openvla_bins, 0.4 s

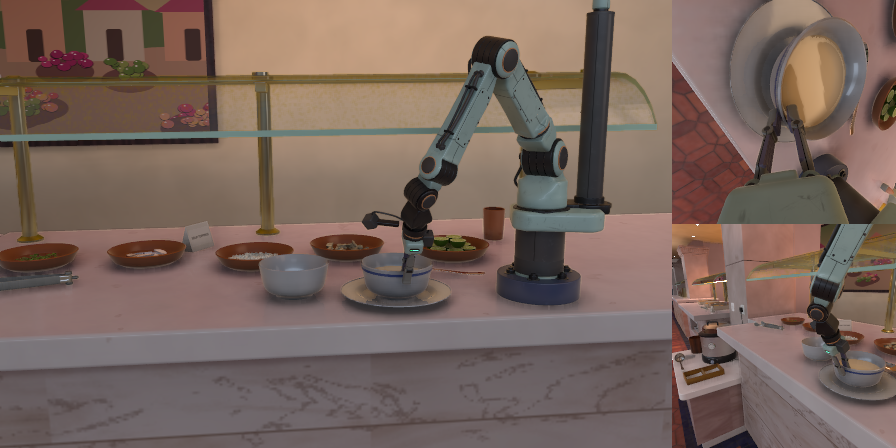R 139 97 1303, -6 75 66, -6 -66 75, 9. Camera 1463, -1 -98 -19

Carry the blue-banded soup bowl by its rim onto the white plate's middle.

128 129 128 130 128 128 0
